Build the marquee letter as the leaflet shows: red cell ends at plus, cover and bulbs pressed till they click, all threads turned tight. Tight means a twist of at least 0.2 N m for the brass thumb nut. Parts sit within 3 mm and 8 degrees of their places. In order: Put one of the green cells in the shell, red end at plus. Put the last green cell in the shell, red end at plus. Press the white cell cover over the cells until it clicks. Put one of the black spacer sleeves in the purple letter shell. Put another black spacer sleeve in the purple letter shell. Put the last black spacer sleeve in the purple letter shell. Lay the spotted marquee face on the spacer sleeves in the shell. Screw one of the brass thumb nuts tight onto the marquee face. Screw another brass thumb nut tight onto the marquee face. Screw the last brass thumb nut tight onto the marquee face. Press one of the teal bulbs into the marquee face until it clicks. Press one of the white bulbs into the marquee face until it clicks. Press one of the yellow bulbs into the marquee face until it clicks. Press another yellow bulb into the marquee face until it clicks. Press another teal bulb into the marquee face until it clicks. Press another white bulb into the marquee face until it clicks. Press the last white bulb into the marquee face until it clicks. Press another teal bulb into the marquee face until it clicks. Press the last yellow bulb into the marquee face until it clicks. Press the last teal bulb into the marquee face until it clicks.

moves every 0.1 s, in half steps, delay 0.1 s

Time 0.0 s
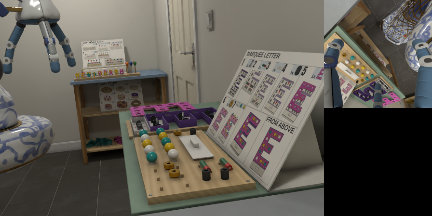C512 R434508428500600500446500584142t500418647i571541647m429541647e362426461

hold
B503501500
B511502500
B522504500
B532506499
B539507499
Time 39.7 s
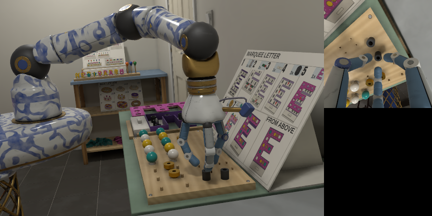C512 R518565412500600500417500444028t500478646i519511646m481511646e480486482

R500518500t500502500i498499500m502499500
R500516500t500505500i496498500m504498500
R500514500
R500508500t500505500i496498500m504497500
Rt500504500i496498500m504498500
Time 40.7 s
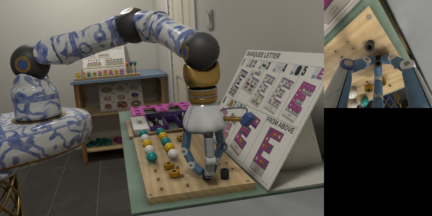C512 R518569412500600500417500444012t500486646i512507645m488507646e480488481

R500476504i491495496
R499458519m509494495
R499448537
R499452566e495466564
R499464589e492468583
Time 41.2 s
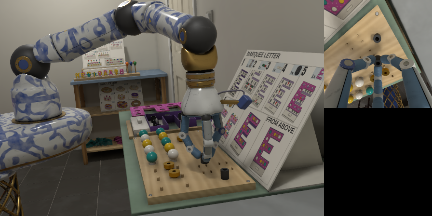C512 R518560417501600500417500444012t500486646i513507646m488507646e479483485

R499480609e486470598
R496492622e481474605
R496498626e475478603
R497500628e469482600
R496500626e465486593
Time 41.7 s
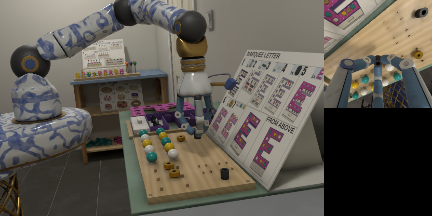C512 R517556447501600499417500444012t500486646i512507646m488507646e475475511

R497500628e460488591
R499500627e454490585
R498500625e452494580
R495500624e451496573
R496500626e449498570
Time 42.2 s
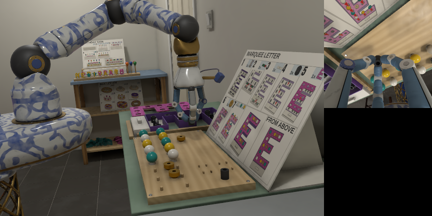C512 R516556480501600499417500444012t500486646i512507646m488507646e463472535

R498500625e448502564
R498500625e448504559
R497500624e448506552
R497500624e450508547
R497502624e454512542
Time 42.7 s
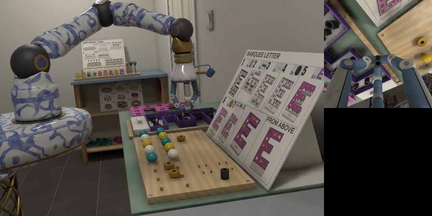C512 R515556513500600499417500444012t500486646i512507646m488507646e449472552

R496506622e460516539
R498514612
R498520591
R500516564
R498512539
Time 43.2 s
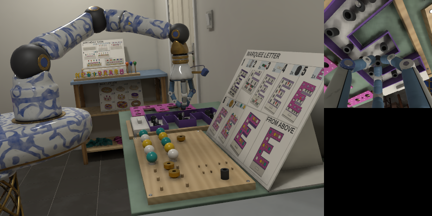C512 R514560543500600499417500444012t500486646i512507646m488507646e438478563

R499506519
hold
hold
hold
hold
R500504500
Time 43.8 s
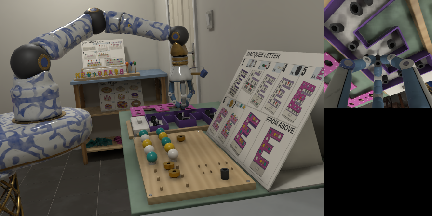C512 R514561545500600500417500444012t500486646i512507646m488507646e438478563

R500510500499500498500
R500518500
R500524500m508494496
R500526500
R499524498e503518505
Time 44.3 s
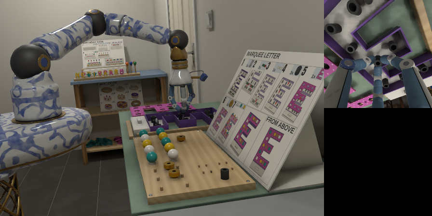C512 R514565545501600499417500444012t500486646i512507646m487507646e438479564

R500522500
R500520500
R502516499
R502514499
R500508500
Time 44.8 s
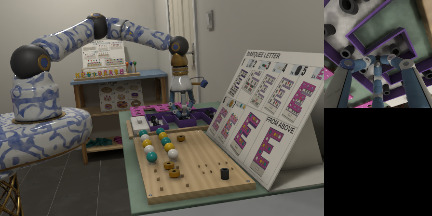C512 R514570545501600499417500444012t500486646i512507646m487507646e439483564

Ri492495495m510494495
hold
hold
R500500500t500504498i496498498m505497497
R500502500t500501500i500500501m500500501
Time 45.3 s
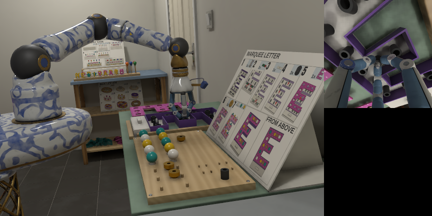C512 R514571545501600499417500444012t500486646i512507645m487507646e439483564

Rt500499500i501500500m499500500
R500498500t500498500i501501500m499501500
R500488500t500498499i502501499m498501499
R500476496t500501500i499499500m501500500
R501458481t500496500i503502500m496502500
